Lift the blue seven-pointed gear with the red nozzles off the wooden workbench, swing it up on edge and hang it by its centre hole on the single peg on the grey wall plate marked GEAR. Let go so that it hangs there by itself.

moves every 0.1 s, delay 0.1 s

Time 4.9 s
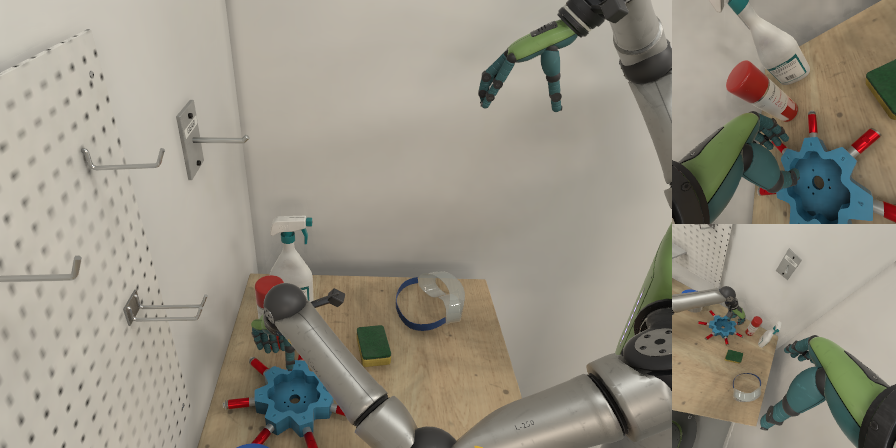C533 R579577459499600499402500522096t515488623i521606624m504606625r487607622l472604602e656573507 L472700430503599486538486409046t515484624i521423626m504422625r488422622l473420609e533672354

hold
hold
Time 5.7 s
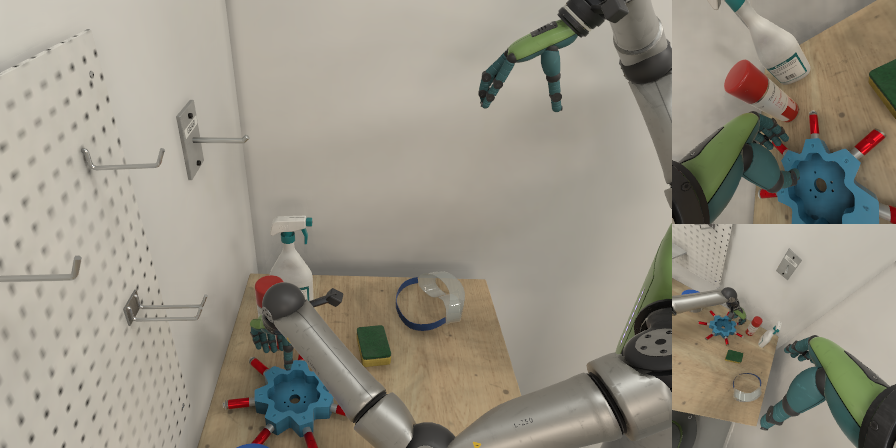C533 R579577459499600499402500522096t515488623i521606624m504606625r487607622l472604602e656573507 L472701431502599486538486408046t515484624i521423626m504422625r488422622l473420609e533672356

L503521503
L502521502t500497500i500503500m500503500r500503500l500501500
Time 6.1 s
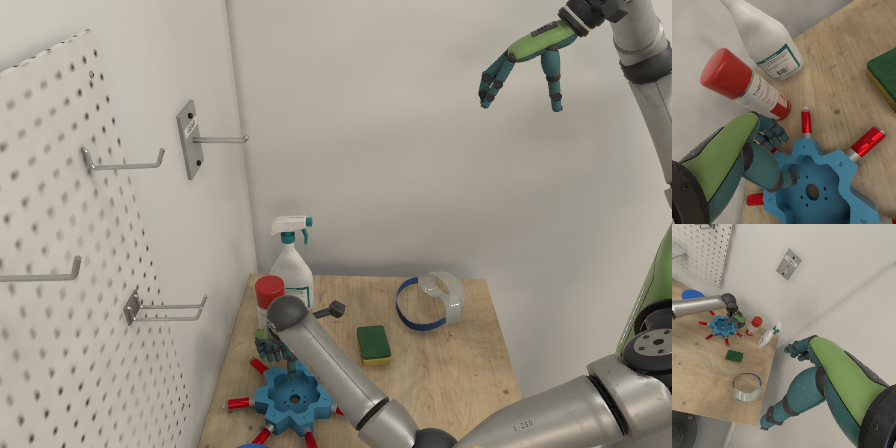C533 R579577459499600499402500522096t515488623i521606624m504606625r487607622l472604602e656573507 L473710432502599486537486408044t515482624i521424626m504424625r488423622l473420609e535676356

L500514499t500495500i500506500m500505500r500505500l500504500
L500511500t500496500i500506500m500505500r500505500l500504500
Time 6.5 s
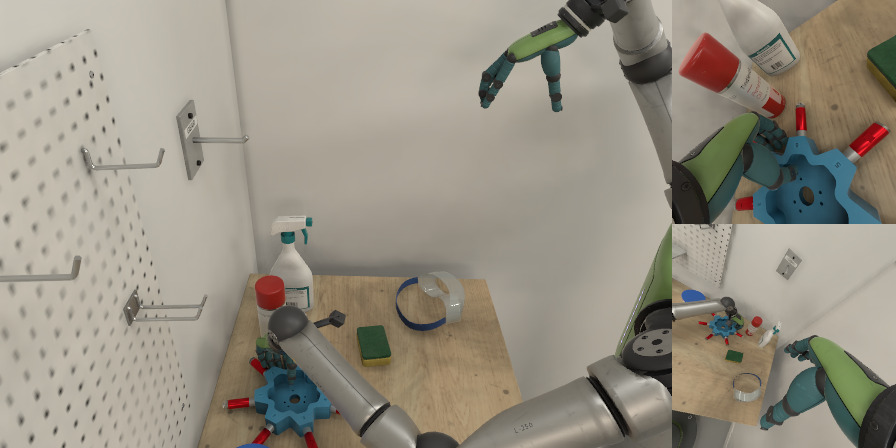C533 R579577459499600499402500522096t515488623i521606624m504606625r487607622l472604602e656573507 L473715432502599486537486408031t515477625i521432626m504430625r488429622l472426609e536678356

Lt499500500i500506500m500505500r500499500l500504500
Li500506500m500505500l500505500
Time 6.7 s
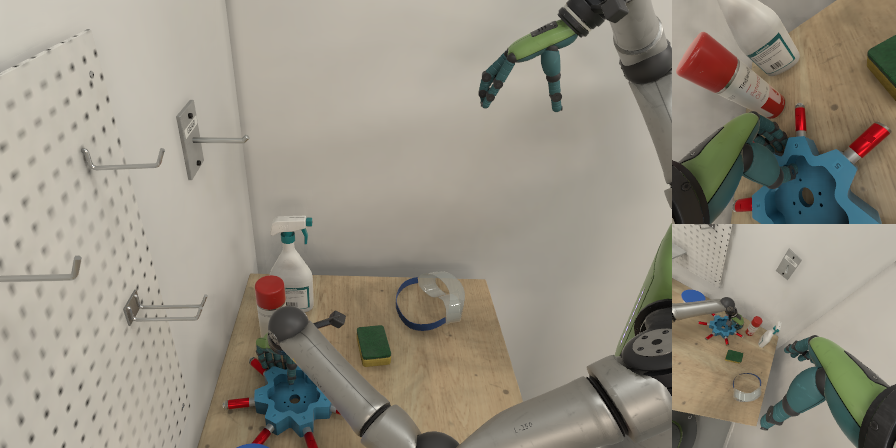C533 R579577459499600499402500522096t515488623i521606624m504606625r487607622l472604602e656573507 L473715432502599486537486408027t516476625i521436626m504433625r488430622l472428609e536678356

Li500506500m500505500l500505500
Li500506500m500505500l500505500
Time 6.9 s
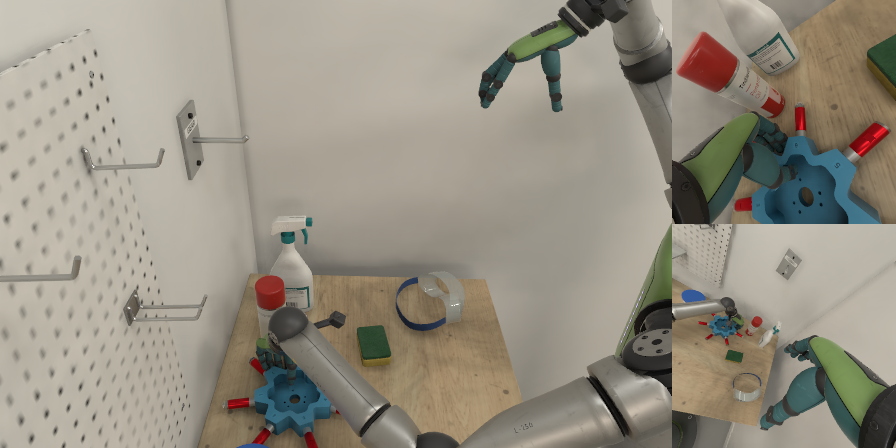C533 R579577459499600499402500522096t515488623i521606624m504606625r487607622l472604602e656573507 L473716432502599486537486408024t515477625i521439626m504436625r488429622l472431609e536678356

Li500503500m500505500l500506500
Lt500498500i500503499m500501500l500506500
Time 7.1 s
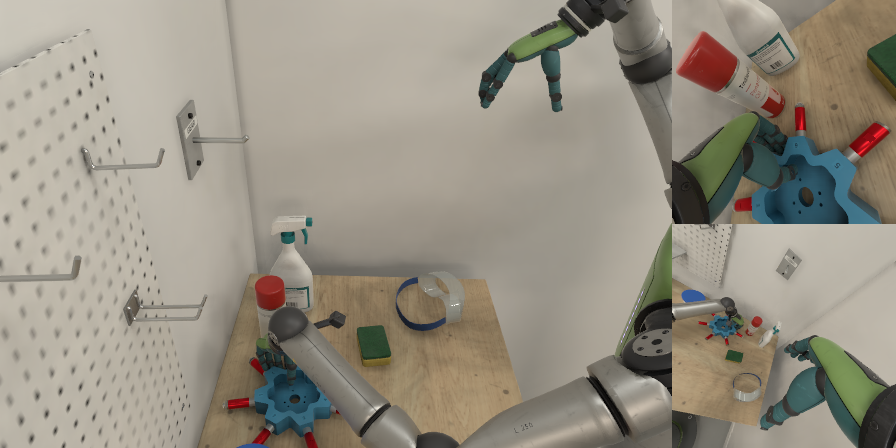C533 R579577459499600499402500522096t515488623i521606624m504606625r487607622l472604602e656573507 L473716432502599486537486408022t515477625i521441626m504439626r488429622l472434610e536678356

Lt501485497i500508497m500502499r500502500l500509500
Lt503472491i499514494m500505497r500503499
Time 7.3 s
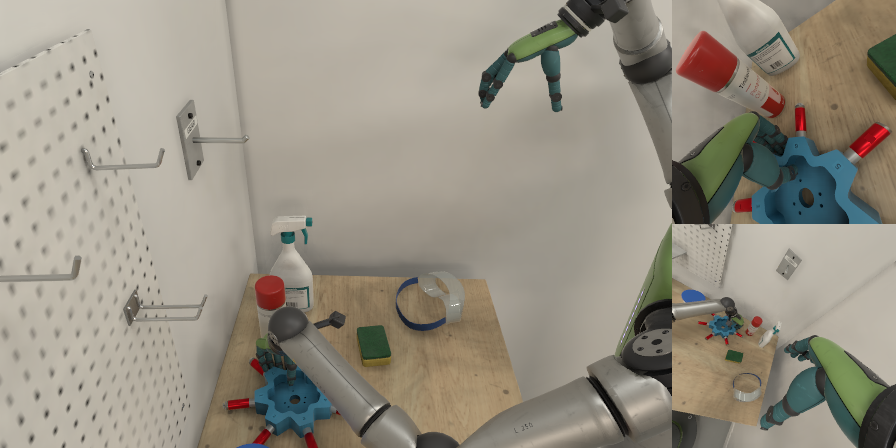C533 R579577459499600499402500522096t515488623i521606624m504606625r487607622l472604602e656573507 L473716432502599486537486408021t515477625i521442626m504440626r488429622l472439610e536678356

Lt504465486i499519492m500508496r500505499l501503499
Lt503466487l502504499
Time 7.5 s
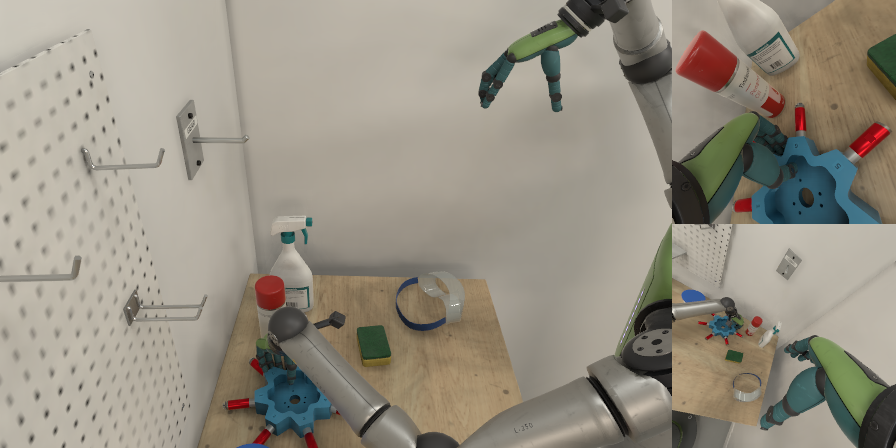C533 R579577459499600499402500522096t515488623i521606624m504606625r487607622l472604602e656573507 L473716432502599486537486408017t516474624i521443625m504440625r488430621l471441610e536678356

Lt502467487i499519492m500509496
Lt501467487r500504499l501503499
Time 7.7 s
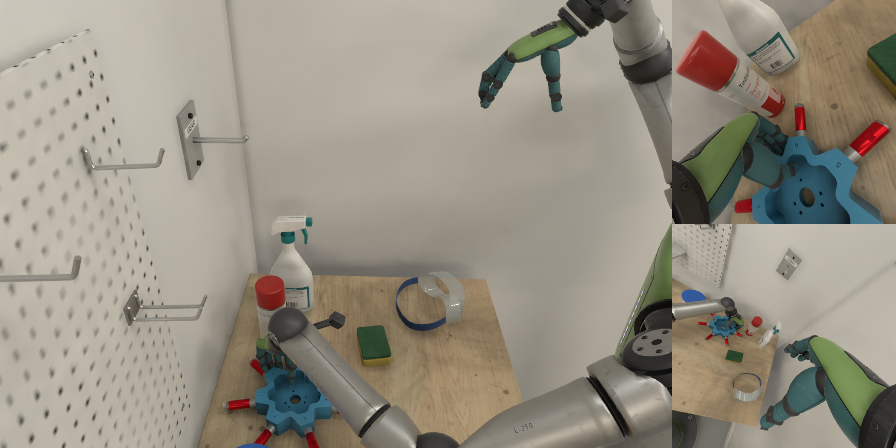C533 R579577459499600499402500522096t515488623i521606624m504606625r487607622l472604602e656573507 L473716432502599486537486408017t517474624i523444626m504440625r488431621l472441610e536678356

Lt500466486l501503499
Lt497471490i494513495m500506498r498501500l500501500
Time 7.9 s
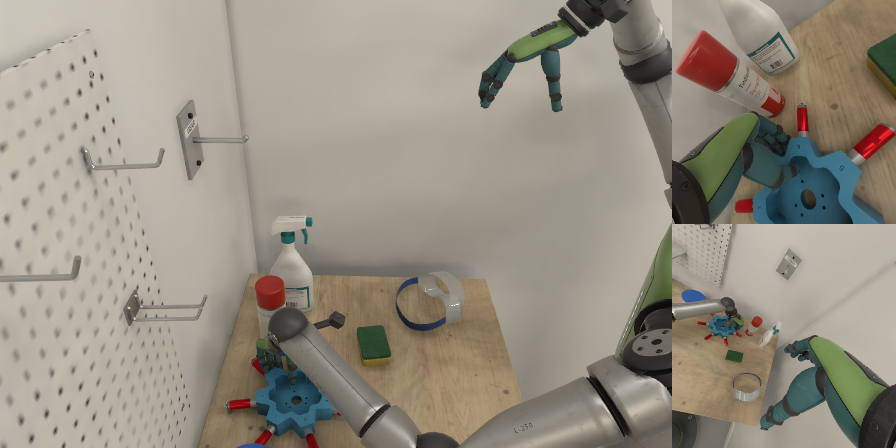C533 R579577459499600499402500522096t515488623i521606624m504606625r487607622l472604602e656573507 L473716432502599486537486408018t519476625i526446625m504441625r489433621l473443609e536678356

Lt497469490r498500500
Lt497470490i495511495
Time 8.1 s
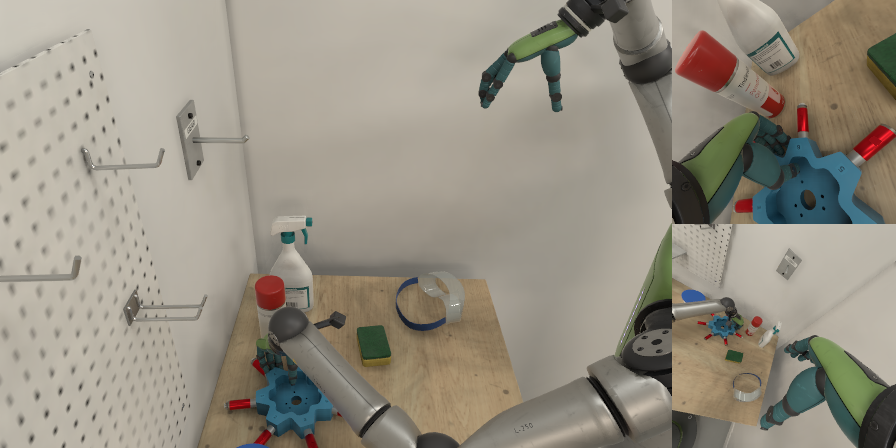C533 R579577459499600499402500522096t515488623i521606624m504606625r487607622l472604602e656573507 L473716432502599486537486408018t518476625i523445625m504441625r489432621l472443610e536678356

L500499500t498474492r500502500l502502499
L501494500l503503499
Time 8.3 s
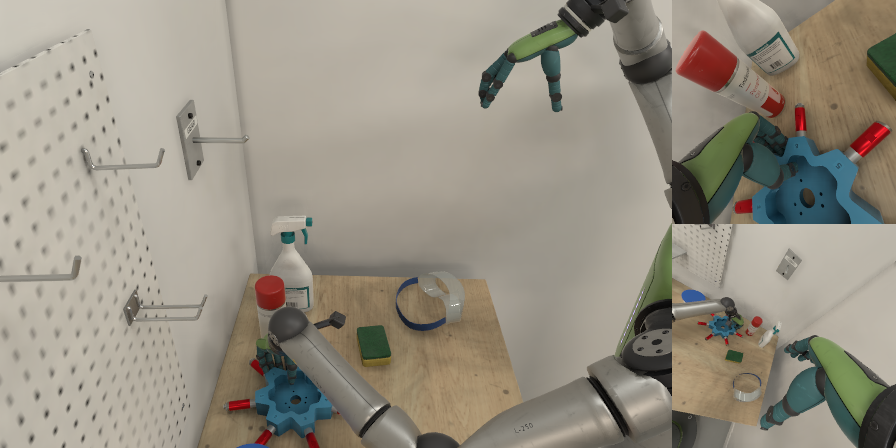C533 R579577459499600499402500522096t515488623i521606624m504606625r487607622l472604602e656573507 L473716432502599486537486408017t517474624i521445626m504441625r488432621l471442610e536678356

L502486500t497475492
L503475500501499500500t498471490i498514494m500506497r500504499l503502499
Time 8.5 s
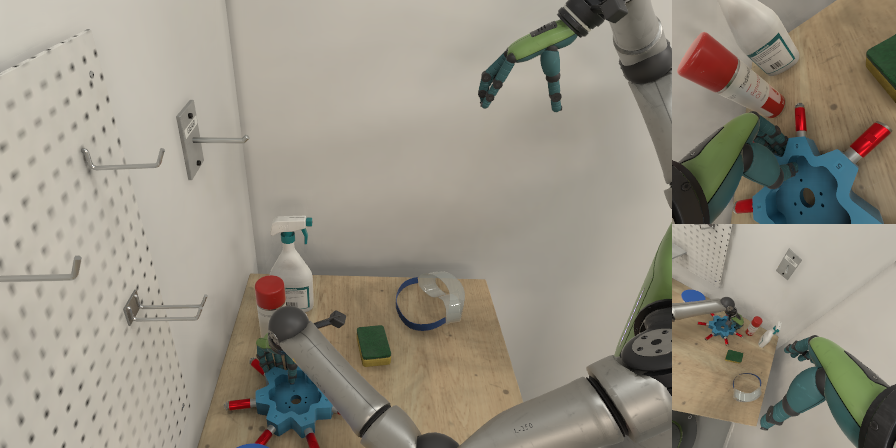C533 R579577459500600499402500522096t515488623i521606624m504606625r487607622l472604602e656573507 L473714432502599486537486408017t517475625i521444625m504441625r488432622l472442610e536678356

L504467500502498501500t498467488i498515494m500507497
L505457501504496504500t499464485i499516493m500508496r500504499
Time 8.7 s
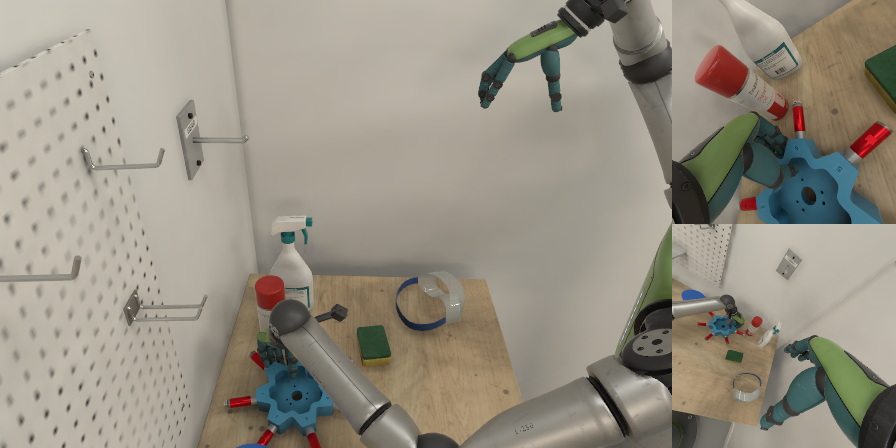C533 R579577459500600499402500522096t515488623i521606624m504606625r487607622l472604602e656573507 L474709432502599487538487408017t517475625i520445625m504441625r488432621l473443609e535677355

L505454502505493508500t499465486l502500499
L504455502507491510500t498466486
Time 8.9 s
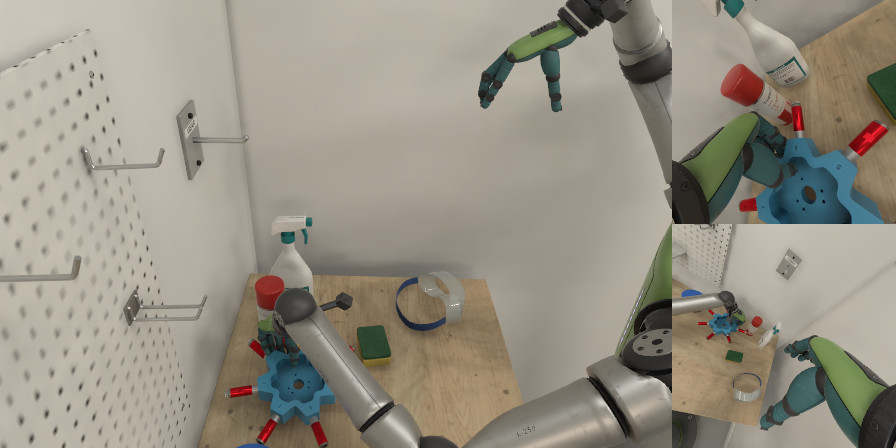C533 R579577459500600499402500522096t515488623i521606624m504606625r487607622l472604602e656573507 L475699432498600491542493409016t517474625i520445625m504441625r487432621l473443609e535676353

L504457502509490510500
L504459502509490511500l501499500
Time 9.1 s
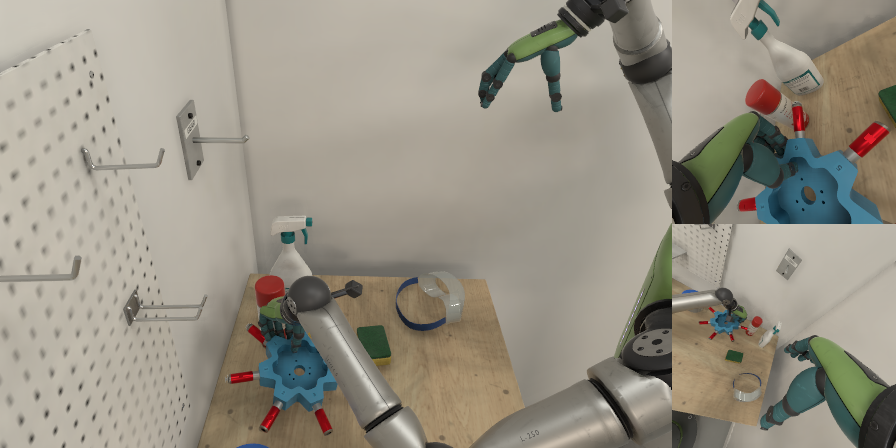C533 R579577459500600499402500522096t515488623i521606624m504606625r487607622l472604602e656573507 L475690433490599497548502413016t517474625i520445625m504441625r488432621l473442609e535675349

L504460502509489511500
L504461502509489511500
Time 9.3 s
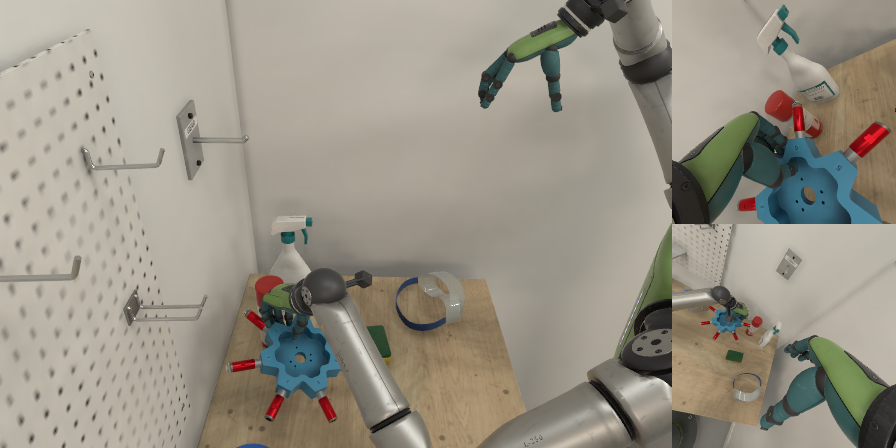C533 R579577459500600499402500522096t515488623i521606624m504606625r487607622l472604602e656573507 L476681434481598503555513417016t517474625i520445625m504441625r488432621l473442609e535674346

L504462502509490511500
L504462502509490511500
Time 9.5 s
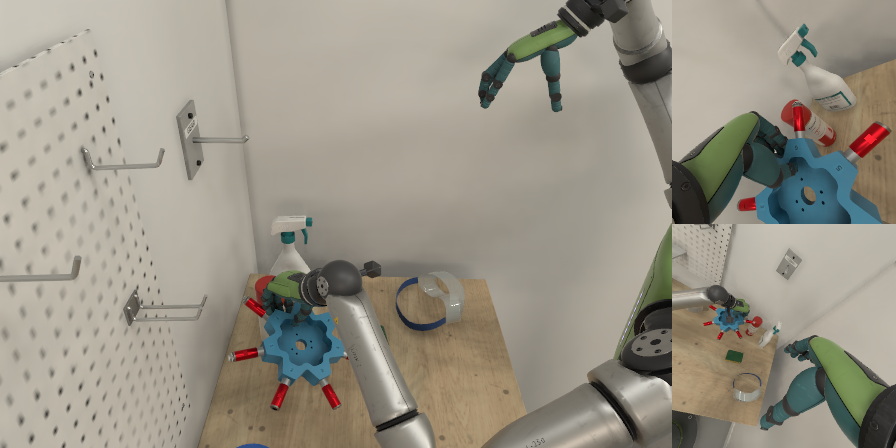C533 R579577459500600499402500522096t515488623i521606624m504606625r487607622l472604602e656573507 L476673434472596509560524424016t517474625i520445625m504441625r488432621l474441609e536674345

L504464502509489511500
L505465502509489511500t497466486l499500500
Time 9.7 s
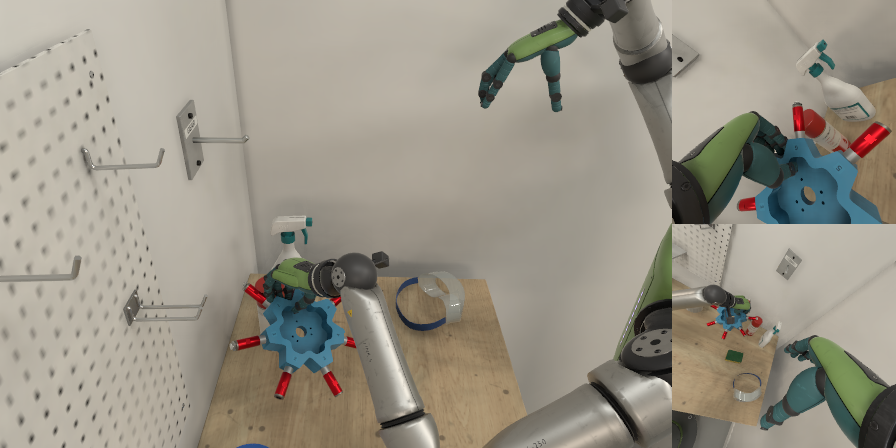C533 R579577459500600499402500522096t515488623i521606624m504606625r487607622l472604602e656573507 L476665435463592513563535431016t517474625i520445625m504441625r488432621l474441609e536674344

L505466502509490511500e499499504
L505466502509490511500e498500506
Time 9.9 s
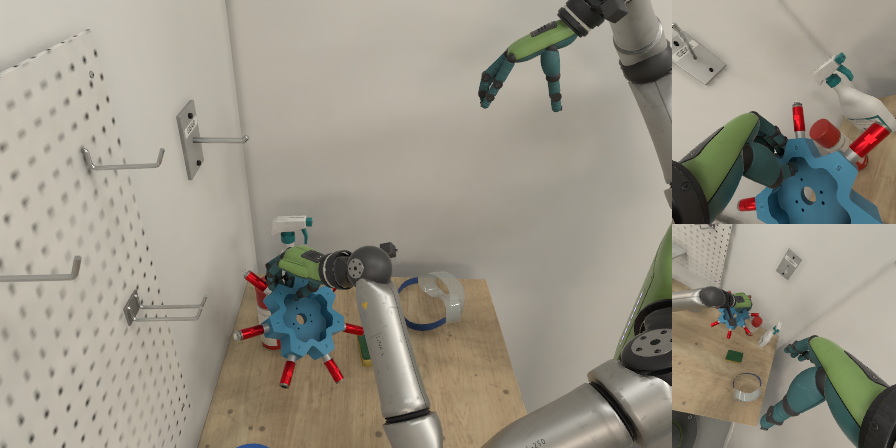C533 R579577459500600499402500522096t515488623i521606624m504606625r487607622l472604602e656573507 L477657435454587516565545439016t517474625i521445625m504441625r488432621l473441609e536675345

L504467503509489511500e499502511
L504469503510489511500e499503514
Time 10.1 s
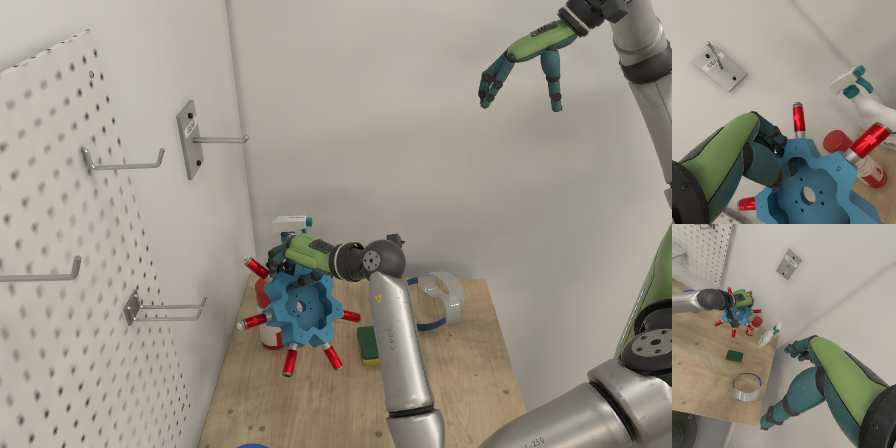C533 R579577459500600499402500522096t515488623i521606624m504606625r487607622l472604602e656573507 L478650436446582519565555448016t517474625i521445625m504441625r488432621l472441609e536675346

L505470503509489511500t496466486m500508497l500501500
L505471503509489512500
